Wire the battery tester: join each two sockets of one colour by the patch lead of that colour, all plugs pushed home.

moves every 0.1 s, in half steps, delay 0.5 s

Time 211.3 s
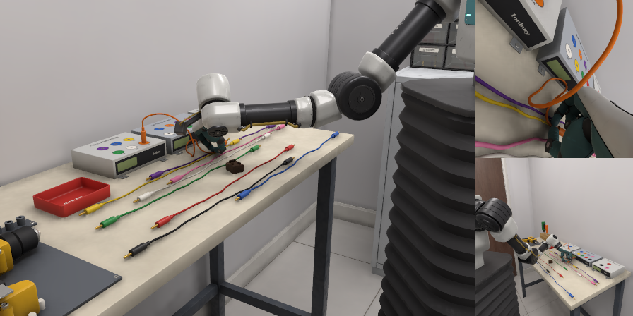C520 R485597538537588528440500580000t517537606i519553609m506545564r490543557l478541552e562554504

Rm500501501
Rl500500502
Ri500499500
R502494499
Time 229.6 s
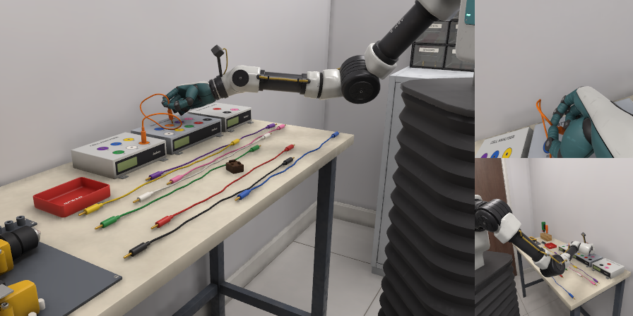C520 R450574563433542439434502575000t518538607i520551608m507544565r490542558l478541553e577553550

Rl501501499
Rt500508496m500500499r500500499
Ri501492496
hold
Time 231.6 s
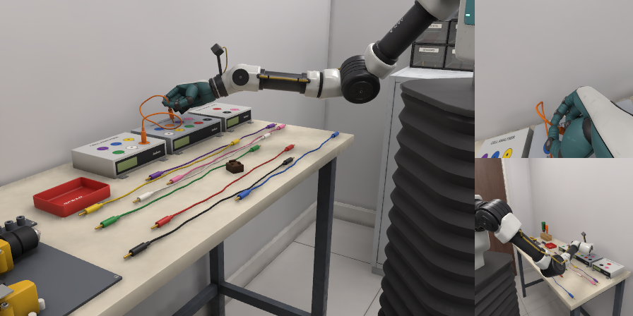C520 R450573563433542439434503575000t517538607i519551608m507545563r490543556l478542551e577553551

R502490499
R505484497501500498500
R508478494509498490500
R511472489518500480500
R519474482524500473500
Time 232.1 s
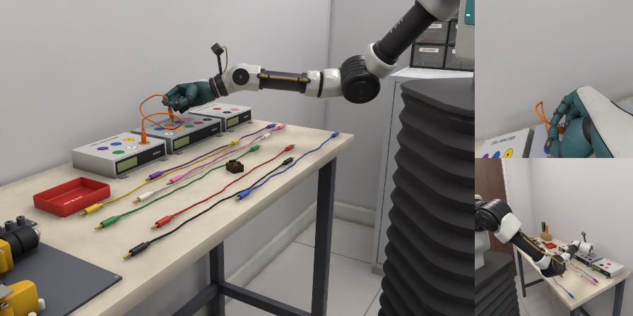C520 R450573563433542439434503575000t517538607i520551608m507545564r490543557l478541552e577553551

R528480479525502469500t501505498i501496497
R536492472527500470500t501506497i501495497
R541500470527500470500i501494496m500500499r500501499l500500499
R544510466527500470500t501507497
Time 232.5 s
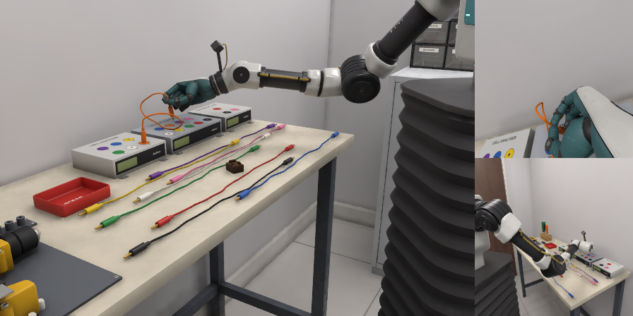C520 R451572562434544439434503575000t517538607i520551608m507545565r490542558l479541552e577553551

R546516467527502470500t501508496i500493495r500501498
R546522467525502469500i500492495m500500499
R546524467525500469500
R544526466525500467500
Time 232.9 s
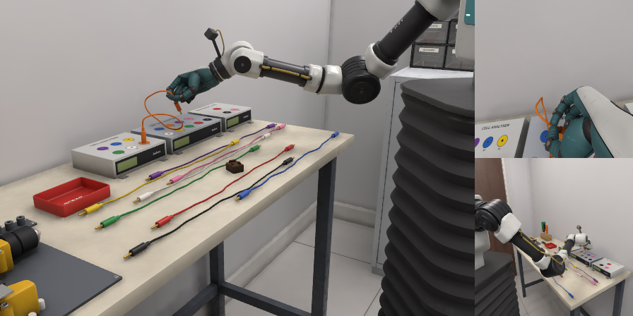C520 R456569559444565449435503576000t517538607i520551608m507545565r490542558l479541552e577554550

R542528466527500468500
R540530465527500470500
R540534467525500469500
R539534469525502469500i501493495l500501499
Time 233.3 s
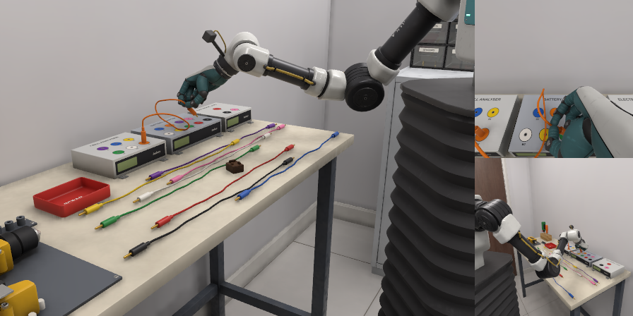C520 R465573554459583463436503577000t517538607i519551608m507545564r490543556l478541551e578557543

R537534470527502470500t501505497i501495497
R532534473527500470500t501504498
R527534476527500468500i500496498m500500501r499500501l500499501
R522530479525500467500
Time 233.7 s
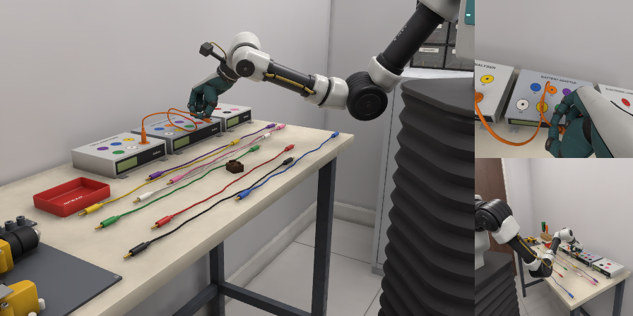C520 R474580548478595478437503578000t517538607i520551608m507545563r490543556l478541551e576561531

R518530480525502469500r500499501l501499502
R512526485526502472500m500500501r500499501
R510524486527500470500
R505518489527500470500
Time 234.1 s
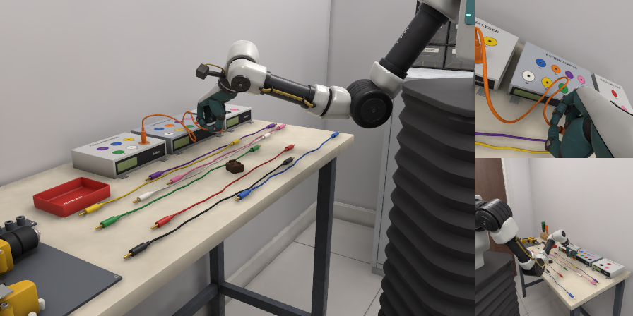C520 R481587543498600495438503579000t517538607i520551608m507545563r490543556l478542550e575562519

R503516490525500469500
R502510494518502478500
hold
hold
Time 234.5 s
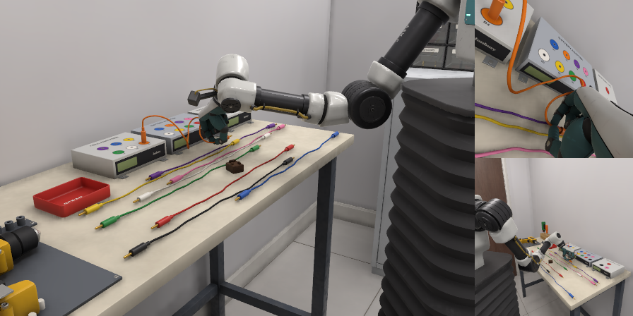C520 R486594540519597512440502580000t517538607i519551608m507545564r490542557l478541552e570560510

hold
hold
hold
R500498500
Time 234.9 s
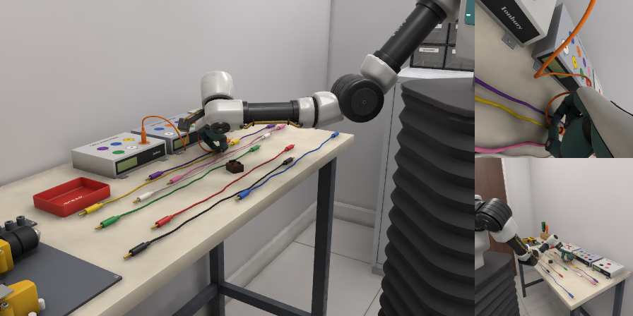C520 R487597539538589527440501580000t517538607i519551608m507545564r490542558l479541553e564555505

hold
hold
hold
Rt501504498i501497498m500500501
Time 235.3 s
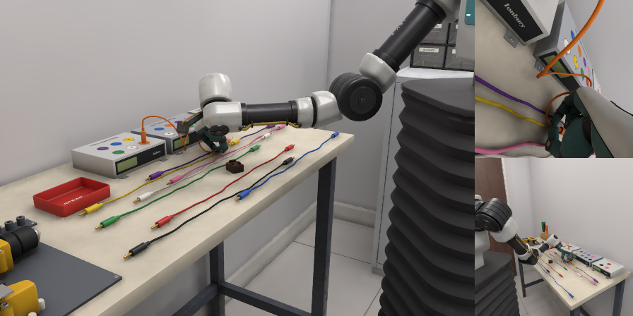C520 R487597539538588528440501580000t517538607i519551608m507545564r490542558l479541553e563554505

Rt501499499i500503499m500499503r500500502l501500502
Rt501493500i499511500m499500505r500499504l501499505
Rt500490501i498514500m499499508l500499504
R502496499t500490501i498512500m500498505r500498504l500500503
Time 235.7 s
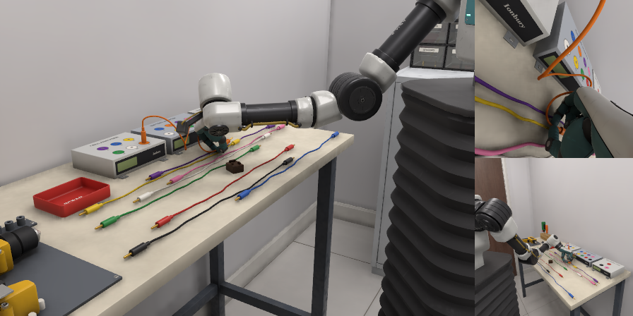C520 R487598539538588528440501580000t517538607i519551608m507545564r490542558l479541553e563554505

Rt500492500i498508499m500499504r500498503l500500502
Rt500496500i499502500m500501502r500499503
Rt500501500i500499500m500501501
Rl500499501
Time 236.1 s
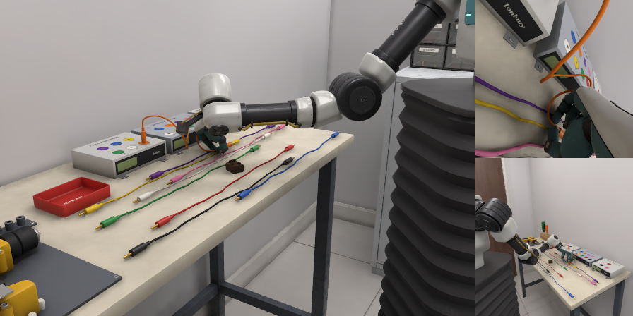C520 R486598540538588528440501580002t517535606i519558608m506544569r490541561l479540556e563554505

Rr500501501
R502494499
R502490499
R502488499
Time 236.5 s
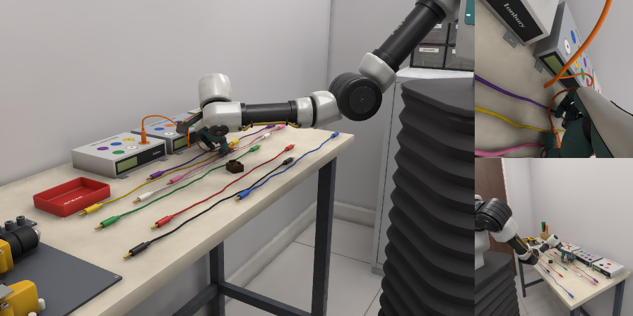C520 R487598540538588528440501580015t517526606i517568608m506543574r490539565l479540558e563554505

hold
hold
hold
hold
hold
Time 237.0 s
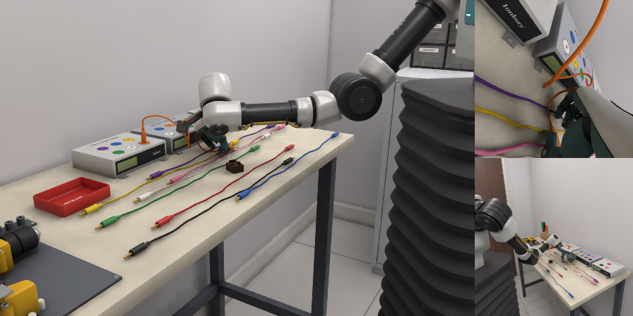C520 R487597540538588528440501580012t517528606i517567608m506543574r490540566l478539559e563554505

R502496499500512500500i500499500
R502496499502524501500t500502499i500497499m500500499r500500499l501500499
R502496499502534501500t500500499i500499500m500501500r500499500l501500500
R504500499500538500500t501503499i501496499m500500499r500500499l500500499
R506498500499542502500t500501500i500499500m500500501r500500501l500500501
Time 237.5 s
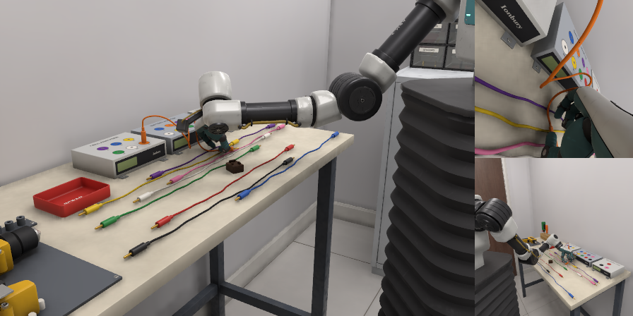C520 R487597540538588528440501580012t517528606i517567608m506543574r490540566l478539559e563554505

R507498498499540502500t500504500i500496499m500500499r500501499l500500499
R505498497500534500500t500499501i500501501m500500501r500500501l500500501
R505498497500524500500
R502496499500514500500
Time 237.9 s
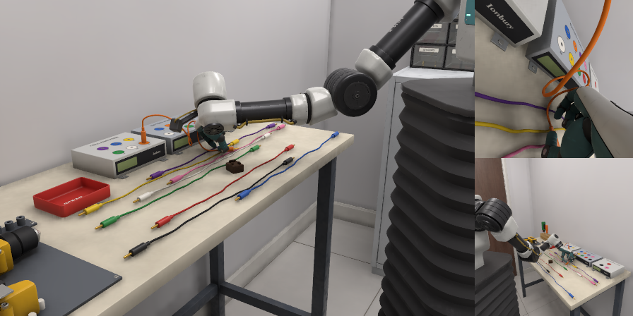C520 R487597539541588523451500587010t517529606i518565607m506544573r490540565l479539559e559551505

hold
R502494499
hold
hold
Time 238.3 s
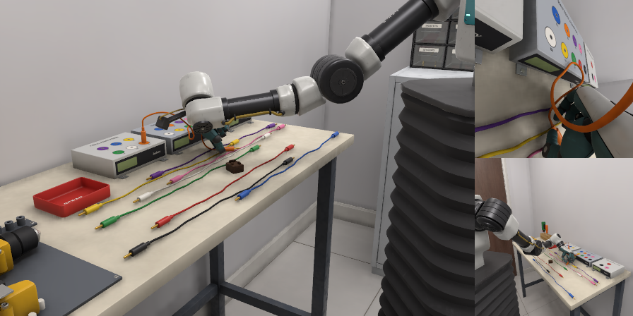C520 R488597539545588511476500597007t517531606i518563607m506544573r490540565l479539559e552543505

hold
hold
R502498499t500505500i500495500
R504498499
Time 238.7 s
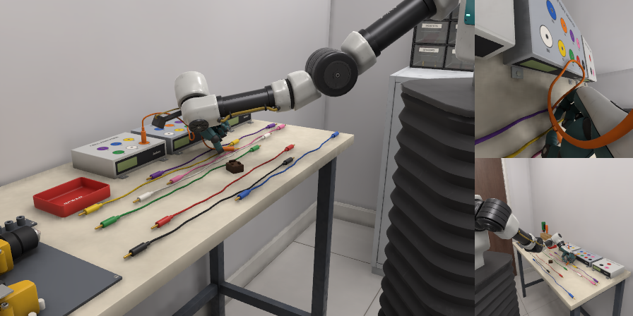C520 R488597539546588508482500598009t518529606i518564608m506544574r490540566l478539560e550541505

Ri501495500
Rt500502500i501495500
R502496499i501495500
Rt500502500i500495500
Rt500503500i500495500
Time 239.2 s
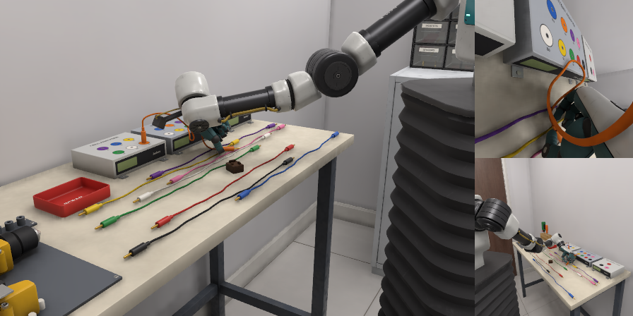C520 R488597539546588508482500598006t518532606i518562608m506543574r490540566l478539560e550541505

Rt500499500i500499500
Rt500502499i501496498m500500499r500500499l501500499
Rt500504498i501495497m500500497r500500497l501500497
hold
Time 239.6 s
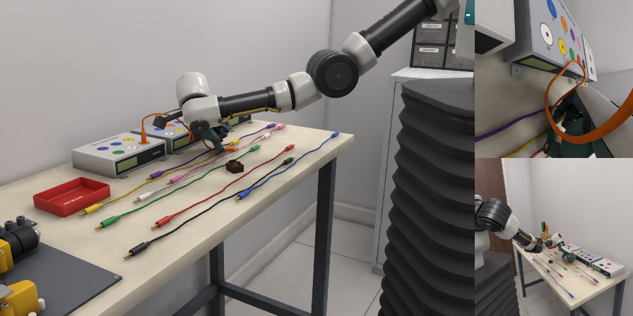C520 R488597539546588508482500598000t518535606i519556608m506544574r490540566l478539560e550541505

Rm500500497r500500497l501500497
Rt501505498i501496498m500500497r500500497
Rm500500497r500500497l500500498
Rm500500497r500500497l500500498
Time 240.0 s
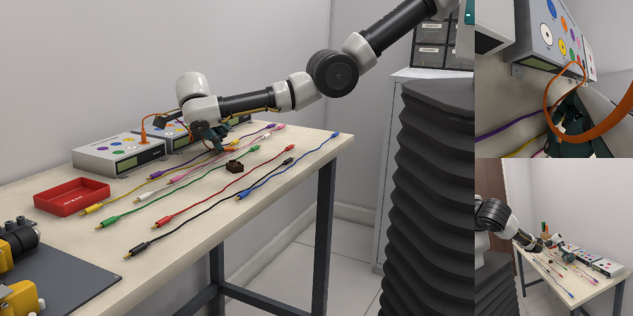C520 R488597539546588508482500598000t517535607i519553608m506543574r490540566l479539559e550541505

hold
Ri500495497m500500497r500501498l500501498
hold
hold
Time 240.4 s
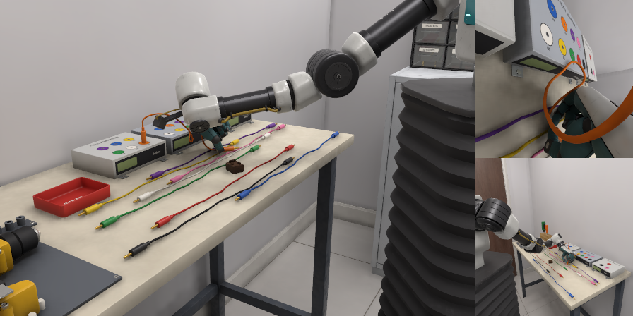C520 R488597539546588508482500598000t517536607i519553608m506544569r490540562l479539556e550541505

Rm500501499r500501499l500501499
hold
R500494500t501507496i502493496r499501499
R498488501t501509495i502492495m500500499r499501499
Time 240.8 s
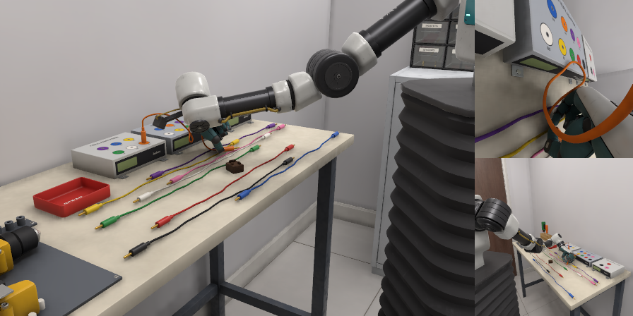C520 R488597539546588508482500598000t517536607i519553608m507544566r490540559l479540553e550541505

R493482504498498508500l500501499
R490478508490494520500m500500499r500501499
R489472511486490529500r500501499
R486466515483490533500
R481460516483490535500
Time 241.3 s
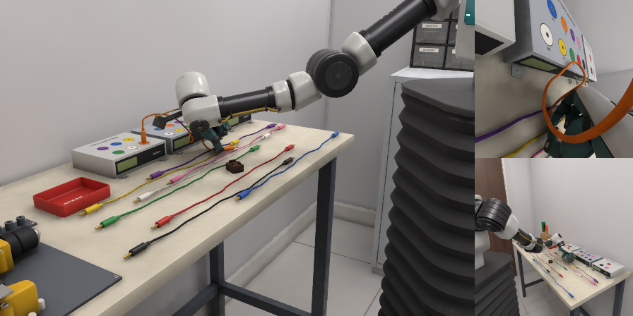C520 R488597539546588508482500598000t518536606i520552608m507545564r490542558l478541552e550541505

R477458517483490535500
R472454519484490535500
R468452520484490535500
R467450524483490535500
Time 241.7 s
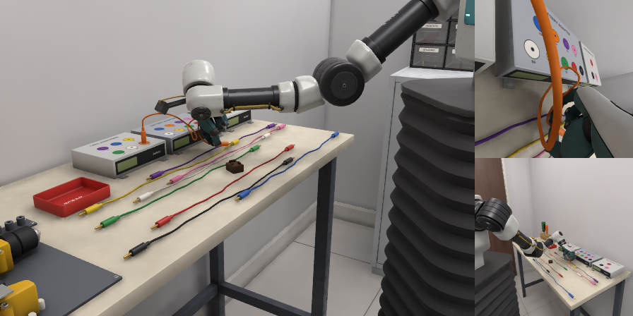C520 R485593541533594504477504597000t517537606i523552608m507545563r490543556l478542551e554546508

R467448524482488537500
R464450526482488537500
R464452526483490535500
R462454525483490535500
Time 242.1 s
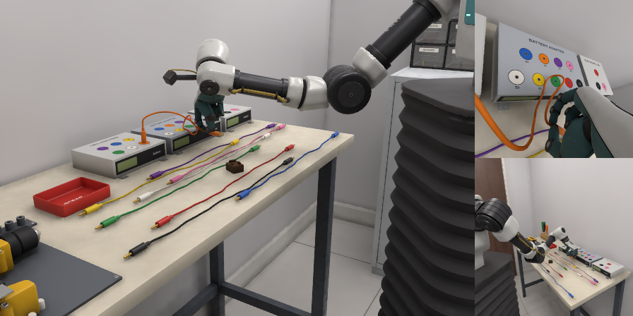C520 R479586544510599494469508595000t517537606i523552608m507545563r490543556l478542551e560552514

R462456525483490535500
R460458527482490537500
R460462527484490537500
R460470527484490535500
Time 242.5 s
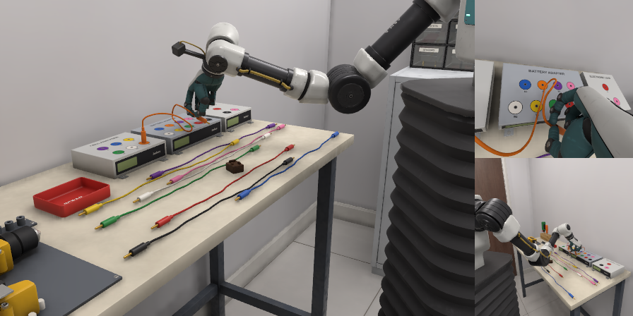C520 R471577549487598482460511591000t517537606i523552608m507545563r490543556l478542551e563554522

R462476525483490535500
R465488524482490537500
R472502519482490537500
R479516515483490535500
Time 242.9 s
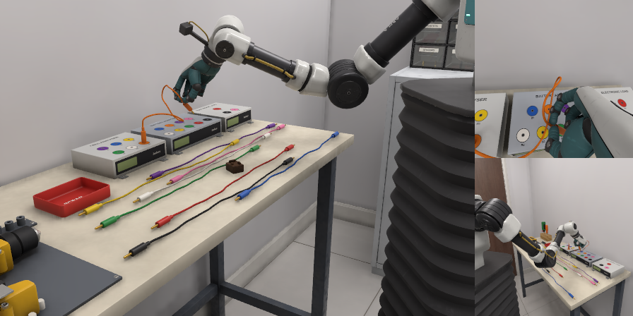C520 R462569554467589470451511586000t517537606i523552608m507545563r490543556l478542551e565553533

R489522511483490535500
R497526505483490535500
R501524502482490537500
R504516501486492529500
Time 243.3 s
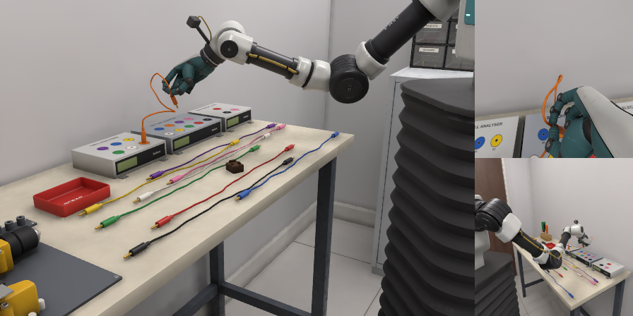C520 R453565558450575457443508582000t517537606i523552608m507545563r490543556l478542551e568551542

hold
R502496501498500506500
hold
hold
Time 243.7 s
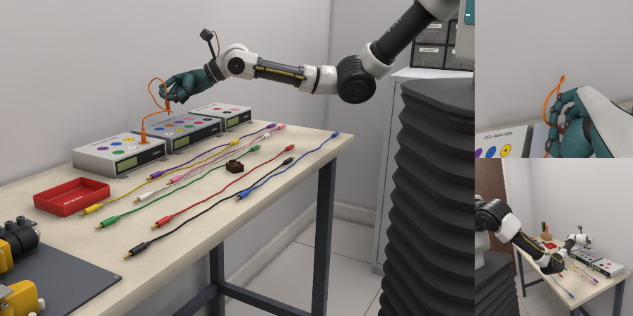C520 R450569560438556445436503576000t517537606i523552608m507545563r490543556l478542551e574553548

hold
hold
R503496497
hold
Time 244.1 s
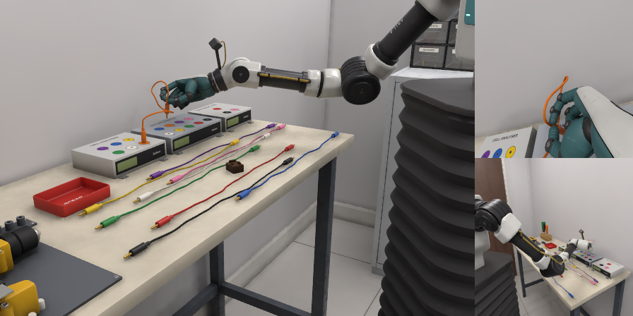C520 R450571560434547441434500575000t517537606i523552608m507545563r490543556l478542551e577554550

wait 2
R504502499493500494500
R504508501487498488500
R501512502481498485500
R500512500483498485500
R500510500490500489500
R500508500
R502506501
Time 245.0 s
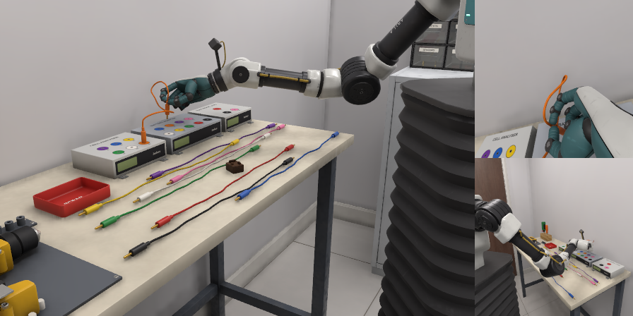C520 R450571560435547440434504575000t517537606i523552608m507545563r490543556l478542551e577554549

R503504505
R504502509
R503502511
hold
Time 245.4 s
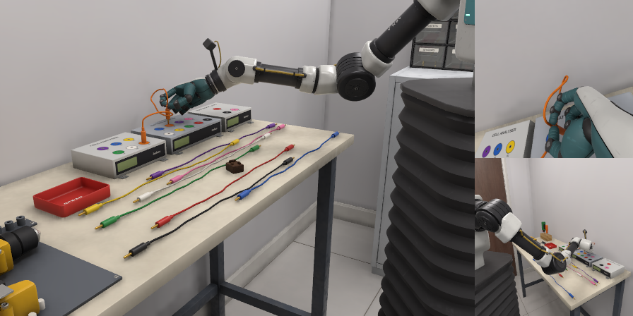C520 R450574561439546435434516573000t517537606i523552608m507545563r490543556l478542551e574551550

hold
hold
R502498499
R502494499
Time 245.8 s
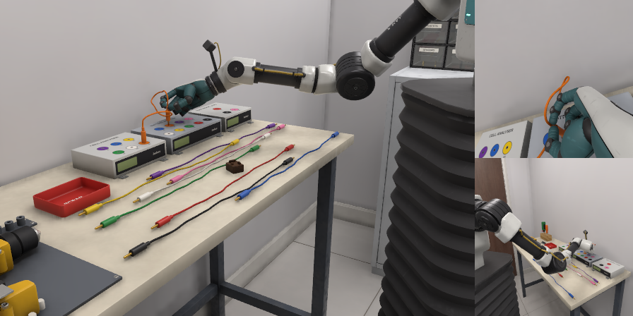C520 R450575562439546435434516573000t517537606i523552608m507545563r490543556l478542551e574551551

R502490499
R502488499
R502488499
hold
hold
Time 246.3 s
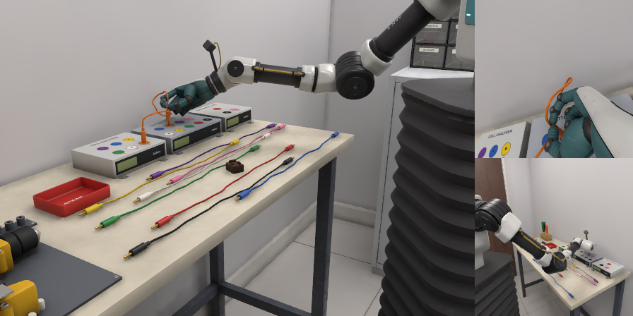C520 R450575563440546435434517573000t518537606i523552608m507545563r490543556l478542551e574551551

hold
hold
R502494494499500502500
R503492490501500502500
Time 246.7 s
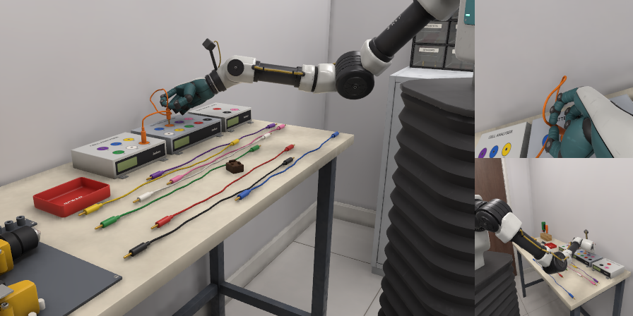C520 R450575563440547435434517573000t517537606i523552608m507545563r490543556l478542551e574550551

R504496486503500505500
R504498486
R503504490503500503500
R501504496
R502506501
R503502505
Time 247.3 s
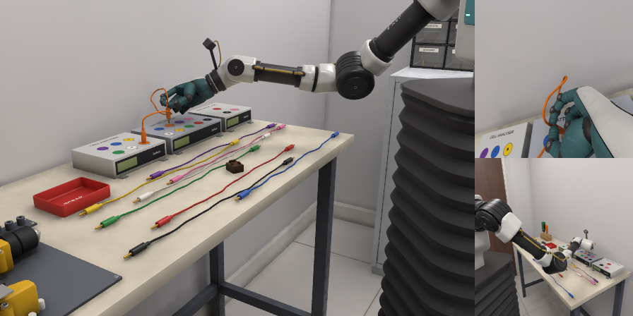C520 R450574562439546435434516573000t517537606i523552608m507545563r490543556l478542551e574551551

R504502509
R503504511
hold
hold
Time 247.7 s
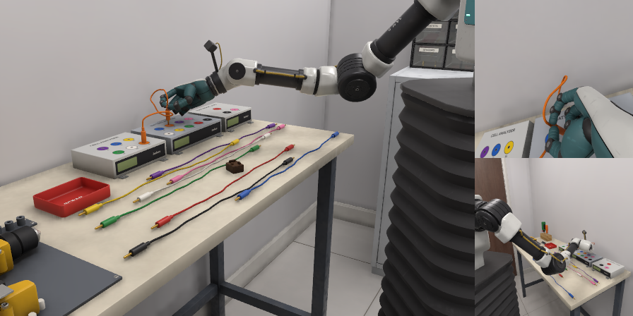C520 R450575561438546436434513574000t517537606i523552608m507545563r490543556l478542551e575552550

hold
R502500499
R502496499
R502492499
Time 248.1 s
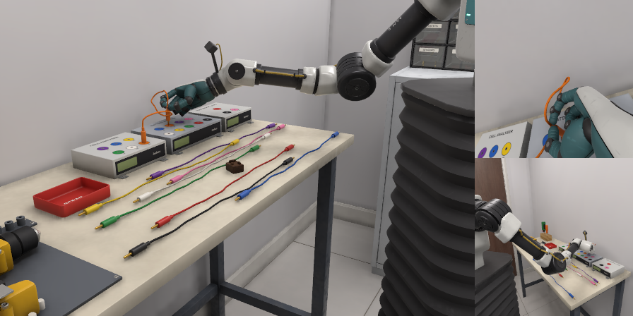C520 R450575562438546436434513574000t517537606i523552608m507545563r490543556l478542551e574551551

R502490499
R502490499
hold
hold
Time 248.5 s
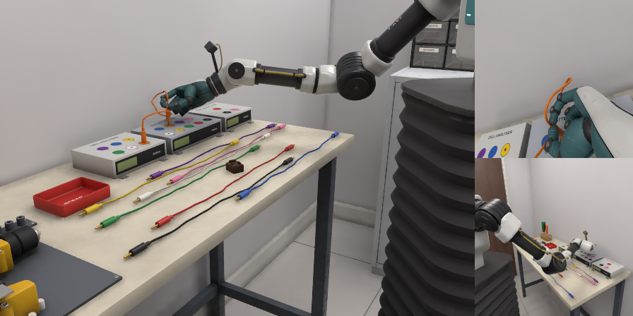C520 R450575563438546436434513574000t518537606i523552608m507545563r490543556l478542551e574551551

hold
hold
R502494494
R500492492
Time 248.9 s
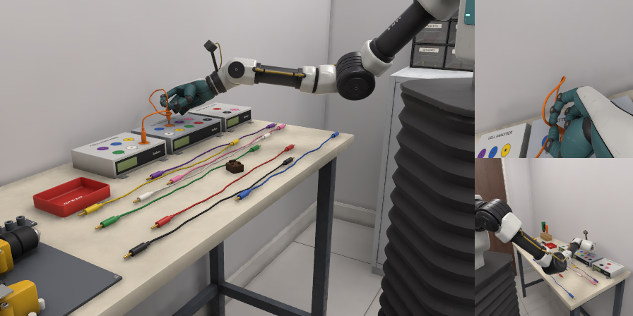C520 R450575563438546436434513574000t517537606i523552608m507545563r490543556l478542551e574551551

R498492485
R498496485
R499502487
R502506494
R504504501
R504502507
